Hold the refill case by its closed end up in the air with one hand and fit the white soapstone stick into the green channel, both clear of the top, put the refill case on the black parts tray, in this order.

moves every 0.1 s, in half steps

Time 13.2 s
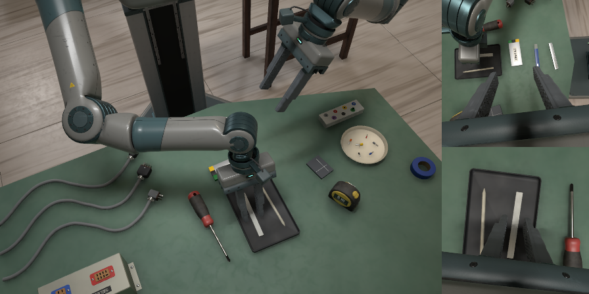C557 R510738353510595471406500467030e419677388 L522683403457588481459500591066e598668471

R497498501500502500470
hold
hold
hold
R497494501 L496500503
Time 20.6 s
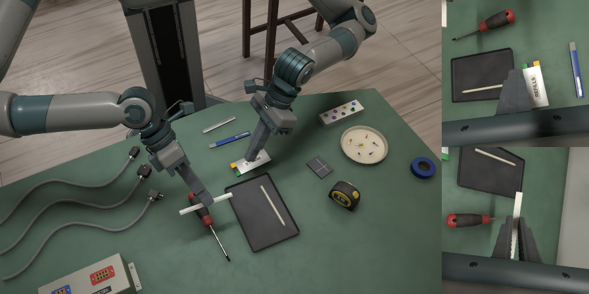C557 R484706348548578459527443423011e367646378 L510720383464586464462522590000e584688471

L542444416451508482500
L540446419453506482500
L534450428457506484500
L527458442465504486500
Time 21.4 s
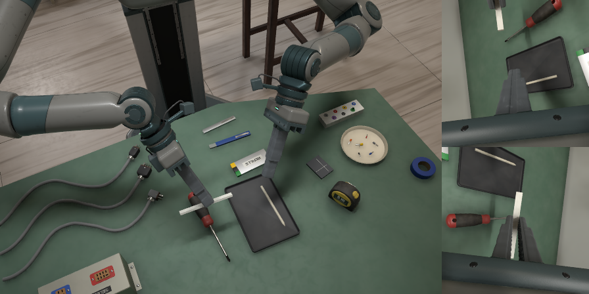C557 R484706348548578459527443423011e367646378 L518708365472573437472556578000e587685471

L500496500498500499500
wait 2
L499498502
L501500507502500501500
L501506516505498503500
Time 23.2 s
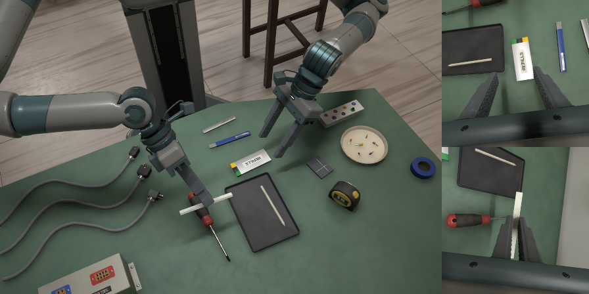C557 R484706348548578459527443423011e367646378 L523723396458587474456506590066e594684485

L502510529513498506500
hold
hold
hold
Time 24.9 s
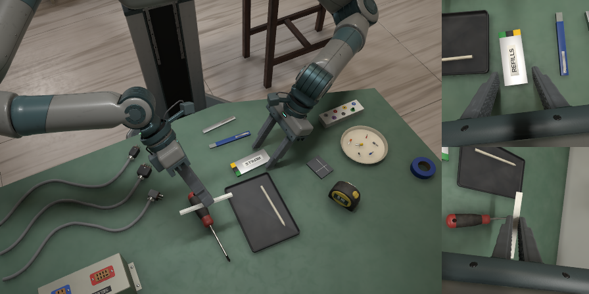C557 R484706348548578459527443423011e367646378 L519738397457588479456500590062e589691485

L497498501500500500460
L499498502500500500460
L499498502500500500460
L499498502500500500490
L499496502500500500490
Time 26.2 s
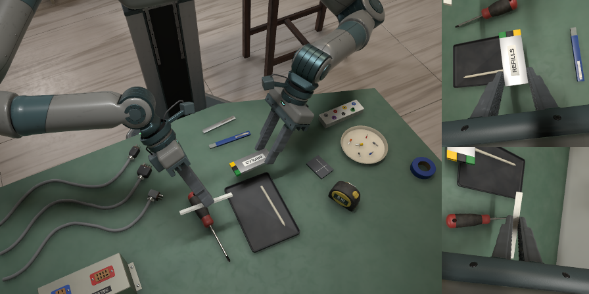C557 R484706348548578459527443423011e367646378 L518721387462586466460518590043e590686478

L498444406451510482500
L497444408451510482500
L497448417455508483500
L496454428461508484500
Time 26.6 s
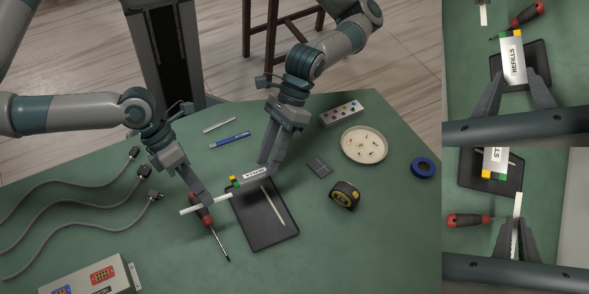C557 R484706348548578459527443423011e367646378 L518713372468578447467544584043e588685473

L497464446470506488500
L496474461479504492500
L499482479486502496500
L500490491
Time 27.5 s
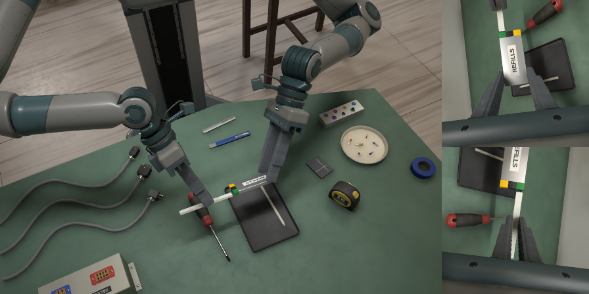C557 R484706349547578459528443423011e367646378 L518708364471571436473557577043e587686471

R501494507 L499498502
R499496506
hold
hold
hold
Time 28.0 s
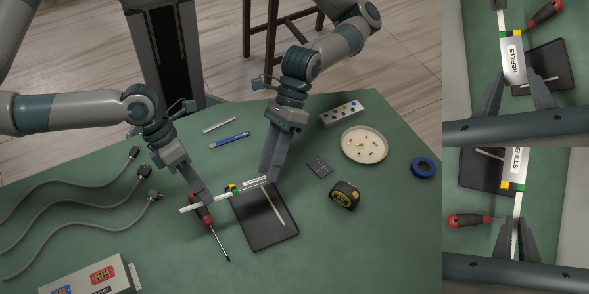C557 R484706349546578458528443423011e368646377 L518708364471571437473557577043e586686471

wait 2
R501498503
R504498502
R505498503
R505498503
R506498505
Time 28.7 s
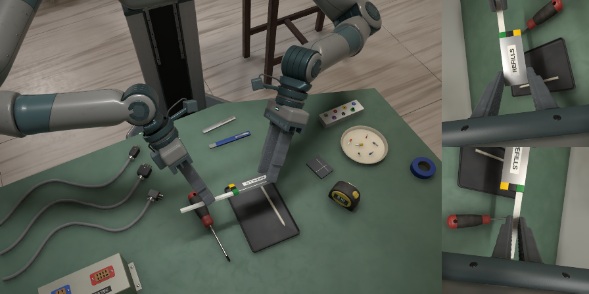C557 R485706349546578458528443423011e369646377 L518708364471571437473557577043e586686471

R508498506
R508498506
hold
hold
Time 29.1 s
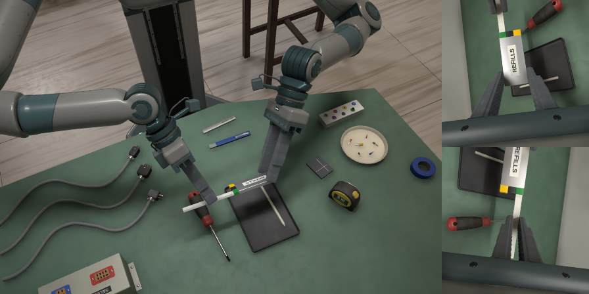C557 R486706350546578458528443423011e370646377 L518708364471571437473557577043e586686471

hold
hold
R508498506
R520498509
R533498513
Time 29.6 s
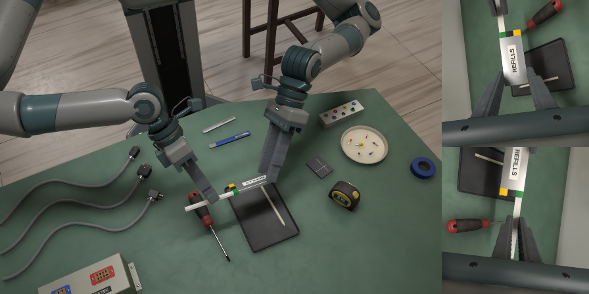C557 R487706350546578458528443423011e371647377 L518708364471572437473557577043e586686471

R542498515501498498500
R541498517
R533498513
R522498510
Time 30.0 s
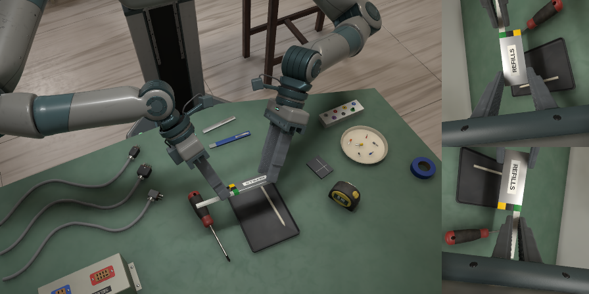C557 R494706352547578459528443423011e377648376 L518708364471571437473557577043e586686471

R510498507500500500512
hold
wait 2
R497498501
R490498498
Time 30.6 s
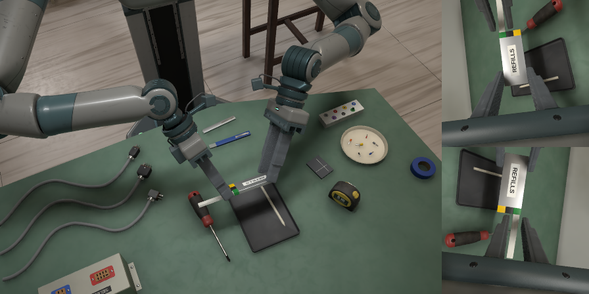C557 R494706353547578459528443423023e378648375 L518708364471571437473557577043e586686471

R477498492
R458500485
R440502478
R432502475e437488512
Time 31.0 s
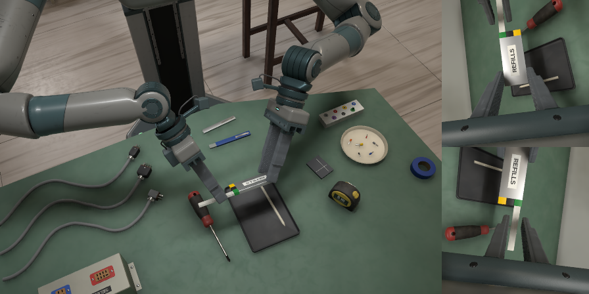C557 R491706351547578459528443423023e373648376 L518708364470571437473557577043e586686471

R432502475e436488514
R448500480e448488511
R462500487e467494509
R478500494e482498505
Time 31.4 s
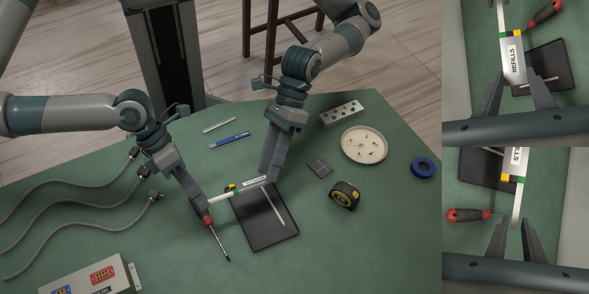C557 R481707347547578459528443423023e365646378 L518708364471571437473557577043e586686471

Re490498502
hold
R497498501
hold
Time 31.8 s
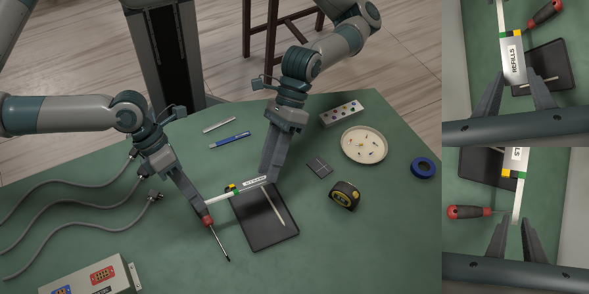C557 R479707347547578459528443423023e363646379 L518708364471571437473557577043e586686471

R499498502500500500477
hold
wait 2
R501498503
R510498507
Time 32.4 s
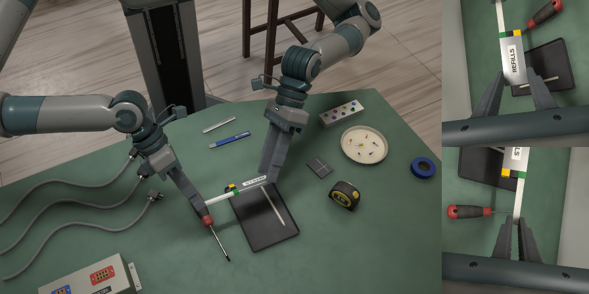C557 R479707346547578459528443423011e363646379 L518708364471572437473557577043e586686471

R524498511
R537498515
R547500518
R554500521
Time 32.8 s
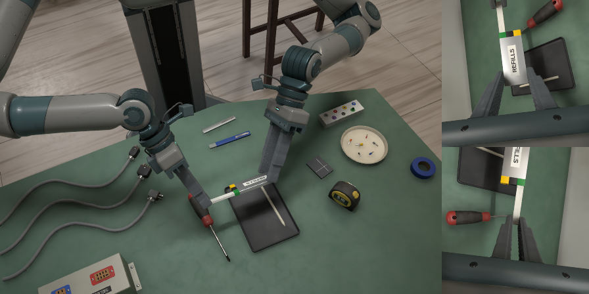C557 R484707348547579459528443423011e368647378 L518708364471572437472557577043e587686471

R557498525
R552498522
R544498519
R533498513
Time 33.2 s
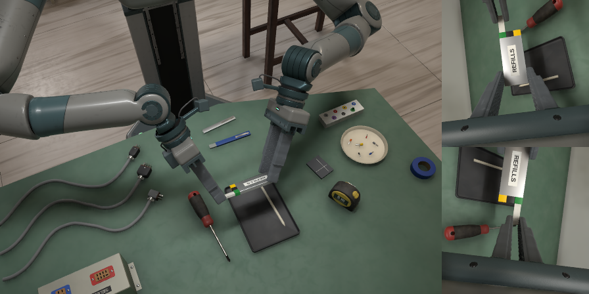C557 R491707350546578459528443423011e375648376 L518708364471572437473557577043e587686471

R525498512
R518498508
R514498507
hold
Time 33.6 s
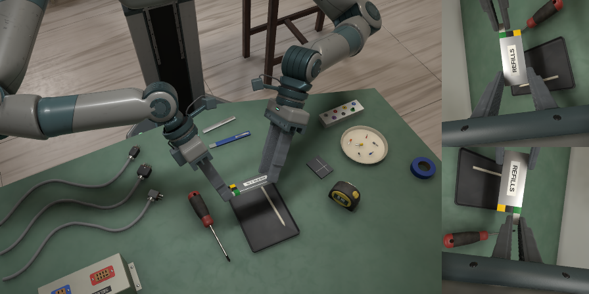C557 R495707352547578459528443423011e379649376 L518708364471572437473557577043e586686471

hold
hold
hold
R498498504
R495498502500500500519
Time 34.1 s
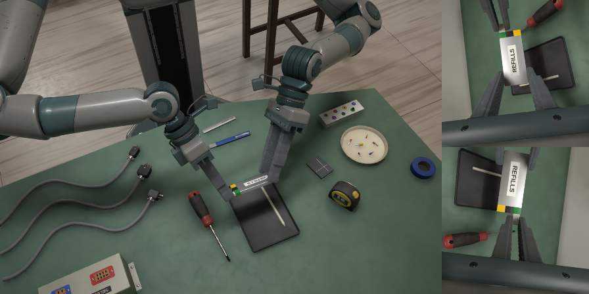C557 R495707352547578459528443423011e379649376 L518708364471572437472557577043e587686471

hold
hold
hold
R496496500
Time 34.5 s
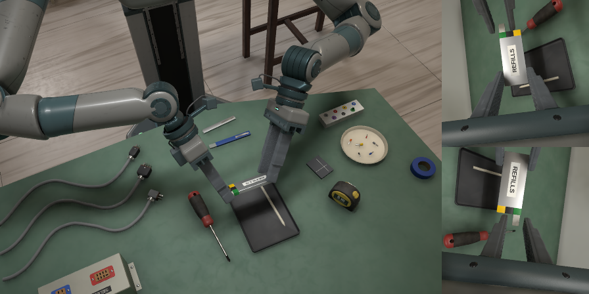C557 R495707352547579459528443423030e379649376 L518708364470571437473557577043e586686471

R486490498e487486499
R469480490
R444460483 L497498501502494501500
R422442474498500499540 L497500501501488503500
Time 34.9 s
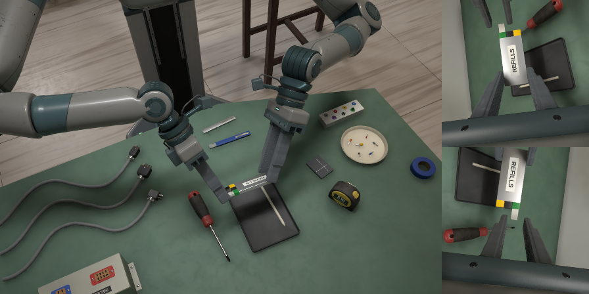C557 R492706351547578459528443423030e375646376 L518708364470571437473557577043e586686471

R413430473 L493502501503478508500
R418428473 L490504502506470511500
R437442479 L488506503506462516500
R458458487 L490508502508458517500
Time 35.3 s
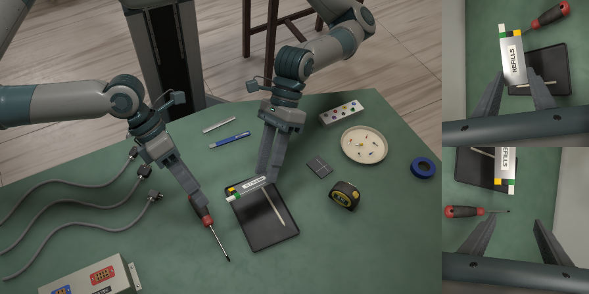C557 R479695346547578458528442423070e362639378 L517709364476572435459553574043e583689470

R477476493 L491508500508454517500
R488486497 L490508502508454517500
L489508504507454519500
L489508504507454519500
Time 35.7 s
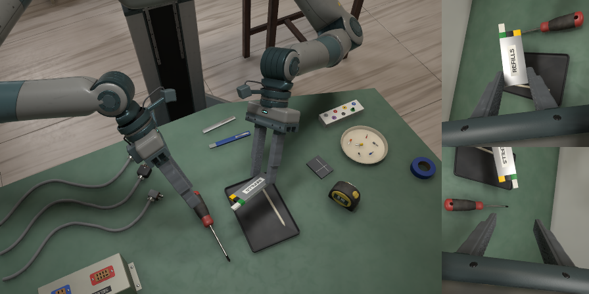C557 R476692345547578459528443423070e359637379 L515710364484573433440547565043e575696468

L489510504507454519500
L489508504508454517500
L489510504508454517500
L489510504509454518500
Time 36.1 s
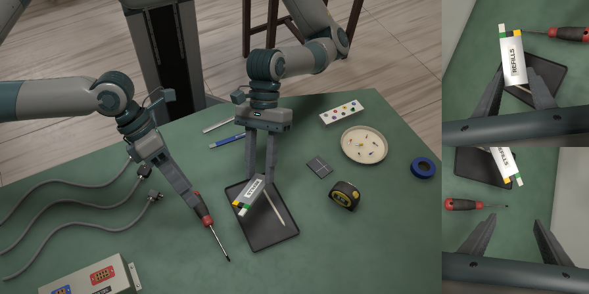C557 R476692345547578459528443423070e359637379 L514712364494575434420536548043e566701466

L489510504509454518500e446520475
L489508504508454517500e459508470
L490508507508454517500e473496468
L490508507508454517500e480488466
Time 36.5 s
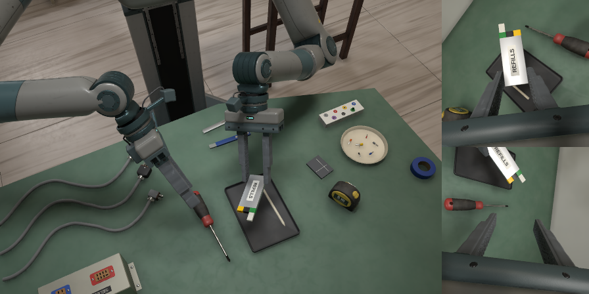C557 R476692345547578459528443423070e359637379 L512714365503578437407526527043e559704462

L488510507507454519500e484484464
L489510506509454519500e484484464
L489512506509454519500e484484464
L488512507509456518500e482484463
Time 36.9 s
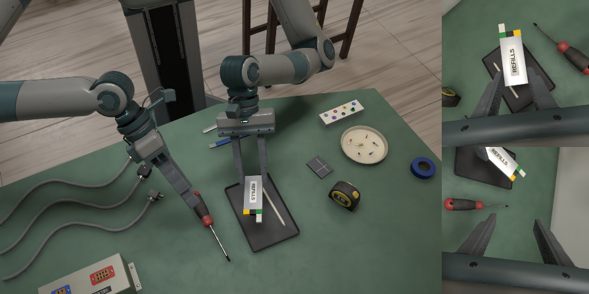C557 R476692345547578459528443423070e359637379 L510716365510581442401515504043e557701457

L488514507508454517500e483484466
L489516508508454517500e482484467
L488522507508454517500e483486470
L488528507508456517500e485486475
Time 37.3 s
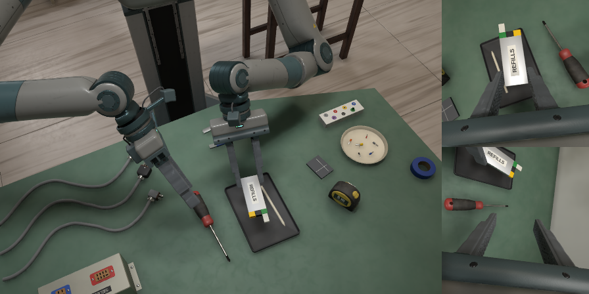C557 R476692345547578459528443423070e359637379 L508719366516585449402507480043e554699452

L490542507507464514500e494490484
L492554507506472511500e503492493
L496552505503482508500e512492499
L498542504e515492501
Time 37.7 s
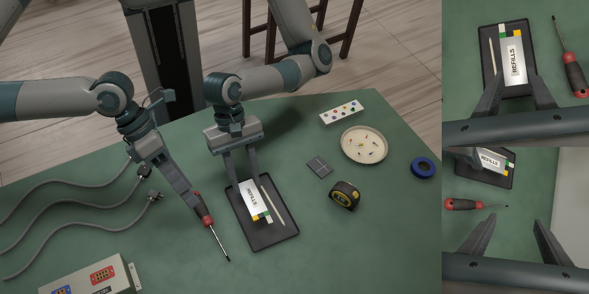C557 R476692345547578459528443423070e359637379 L507726367519587455407501464043e553698450

L501526503e513492501
hold
hold
hold
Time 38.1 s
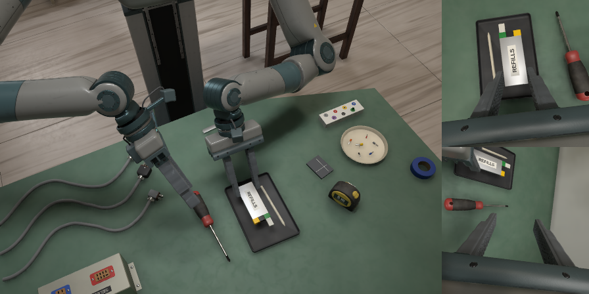C557 R476692345547578459528443423070e359637379 L507730367519588455407500462043e555697450

hold
L502506501
L504516497500502500500e512492497
L504530495e520484494
L505536494e528476491
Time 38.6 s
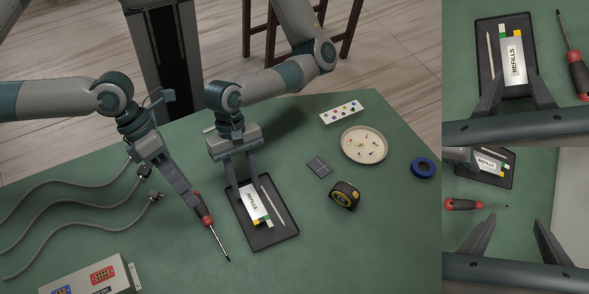C557 R476692345547578459528443423070e359637379 L507732366518588455407501463043e556696450

L504532495e526476492
L504522497499502502500e520478494
L502512501e513486495
hold
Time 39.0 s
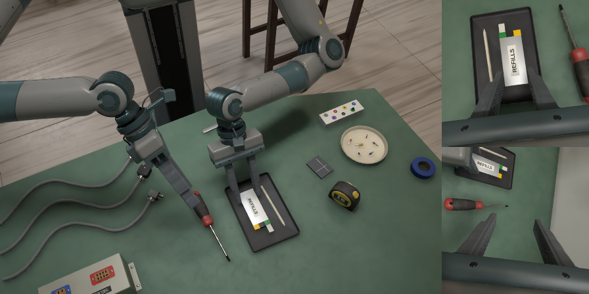C557 R476692345547578459528443423070e359637379 L507737365518588455407500463043e560693449

hold
L499498502
hold
hold
L501498503500500500510
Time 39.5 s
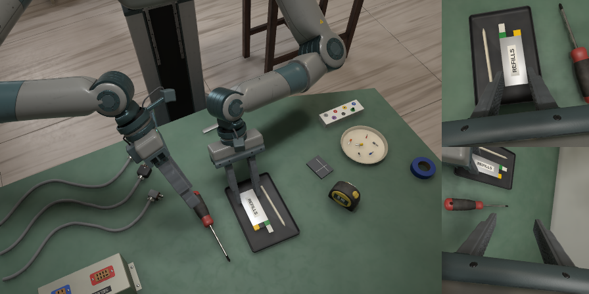C557 R476692345547578459528443423070e359637379 L507737365517588455407500464043e560693449

hold
hold
hold
L501492503
L500482504e505484489
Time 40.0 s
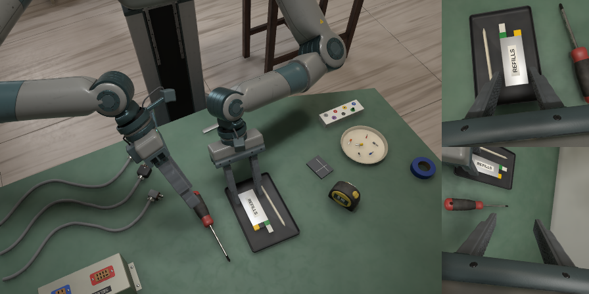C557 R476692345547578459528443423070e359637379 L507737365517588455407500464053e560693449

L497458507e516462476
L495432511e528434460
L495406515e539404445
L492388523e545380437
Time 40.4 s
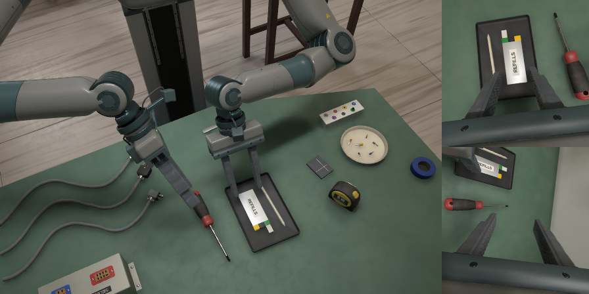C557 R476692345547578459528443423070e359637379 L507727367517588455407500464053e564685444

L492380527e544360434
L490378531e540346437
L493386530502500501540e529358447
L492400527503500499540e520380458
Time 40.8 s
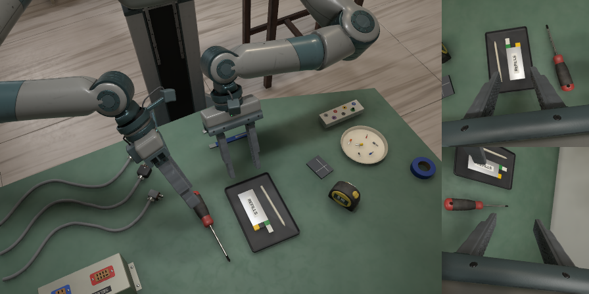C557 R476692345547578459528443423070e359637379 L505711370517587454407500464056e570663435

L493422523503500499540e512408470
L496442518502500501513e508428479
L497462512e506450487
hold
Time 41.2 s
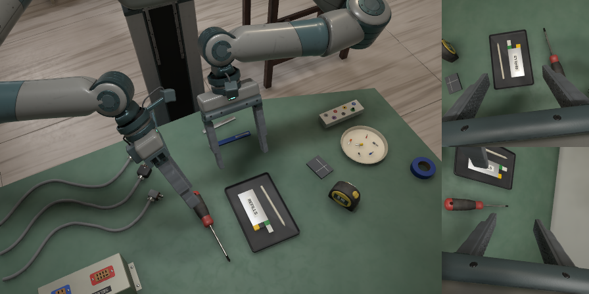C557 R476692345547578459528443423070e359637379 L504700373517588455407500464100e572650431

L500490504
hold
hold
hold
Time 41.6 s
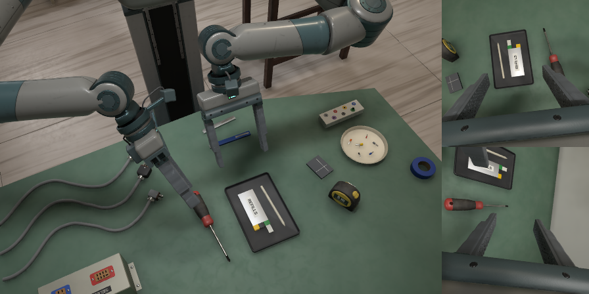C557 R476692345547578459528443423070e359637379 L504699373517588455407500464100e572649431

L501498503
hold
hold
hold
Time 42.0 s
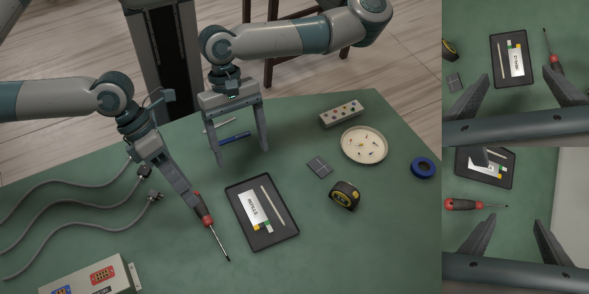C557 R476692345547578459528443423070e359637379 L504699373517588455407500464100e572649431

hold
hold
hold
hold
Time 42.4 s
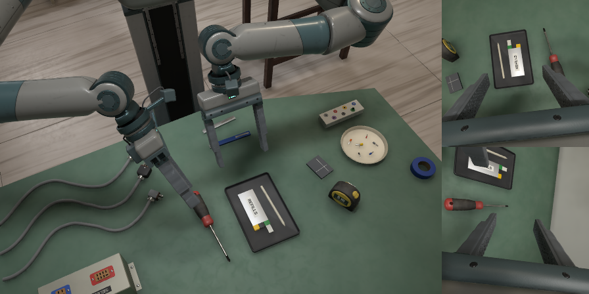C557 R476692345547578459528443423070e359637379 L504699373517588455407500464100e572649431

done
